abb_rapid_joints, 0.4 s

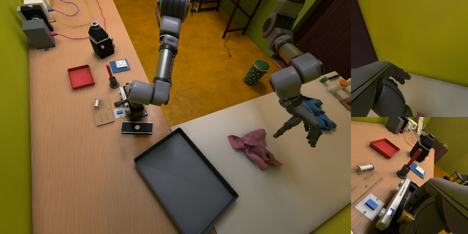R joints 35 1 29 -17 -97 153, 453 -359 75, 1 0 -100, -87 -49 0, 24, tips 14 26 124, 22 64 126, 5 65 125, -12 42 56, -28 39 51. L joints 12 -3 92 133 71 -90, 583 275 209, 49 10 -87, -16 -97 -20, 96, tips 15 12 123, 26 -105 124, 5 -106 125, -16 -106 122, -40 -102 103. Torso joints 656. Base. Camera 845 -187 694, -49 4 -87, -12 99 11
T_ROB_R: MoveAbsJ [35.3,1.1,28.8,-17.1,-96.5,152.8], vmax, fine, tool0;
T_ROB_R: g_MoveTo 24.3;
T_ROB_R: Set_thumb [14.5,25.6,124.3];
T_ROB_R: Set_index [22.0,64.4,125.9];
T_ROB_R: Set_middle [5.0,65.3,125.2];
T_ROB_R: Set_ring [-11.7,42.2,55.7];
T_ROB_R: Set_little [-27.6,39.4,51.0];
T_ROB_L: MoveAbsJ [12.0,-3.1,92.0,132.6,70.6,-90.2], vmax, fine, tool0;
T_ROB_L: g_MoveTo 96.0;
T_ROB_L: Set_thumb [15.0,12.0,123.1];
T_ROB_L: Set_index [25.9,-105.4,124.4];
T_ROB_L: Set_middle [5.0,-106.2,125.3];
T_ROB_L: Set_ring [-16.1,-106.4,121.7];
T_ROB_L: Set_little [-39.7,-102.0,103.2];
Set_torso [655.8];
Set_base [0.0,0.0,0.0];

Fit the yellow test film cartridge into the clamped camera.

T_ROB_R: MoveAbsJ [34.9,1.1,30.1,-17.2,-97.2,152.4], vmax, fine, tool0;
T_ROB_R: g_MoveTo 32.3;
T_ROB_R: Set_thumb [14.5,20.5,124.3];
T_ROB_R: Set_index [21.9,67.8,125.8];
T_ROB_R: Set_middle [5.0,68.3,125.2];
T_ROB_R: Set_ring [-11.6,42.3,55.6];
T_ROB_R: Set_little [-27.3,39.5,50.9];
Set_base [-0.1,-0.2,0.0];
